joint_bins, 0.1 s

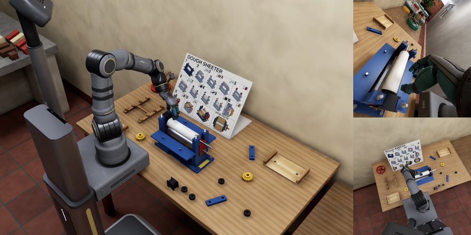R joints -70 5 -63 124 -33 71 127, 359 -59 1010, 1 -1 -100, -24 -97 1, 40, tips 12 13 105, 17 65 106, 3 65 105. Torso joints 573. Base. Camera -495 -965 2015, 54 55 -64, 70 -71 -3

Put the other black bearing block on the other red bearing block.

143 138 124 129 140 125 129 124 128 128 128 128 128 128 128 128 128 128 128 128 128
